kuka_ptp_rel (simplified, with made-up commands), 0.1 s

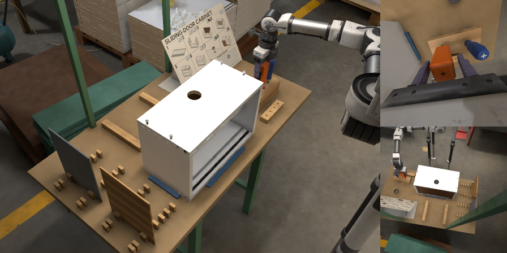R joints 80 93 -95 92 -88 84 14, 699 -305 190, 1 0 -100, -3 -100 0, 65. Torso joints 670. Base. Camera 176 815 1114, 43 -54 -72, -78 -63 1

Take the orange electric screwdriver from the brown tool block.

PTP_REL {A1 -0.13, A2 -0.44, A3 -0.56, A4 -0.08, A5 -0.46, A6 -0.53, A7 0.09}
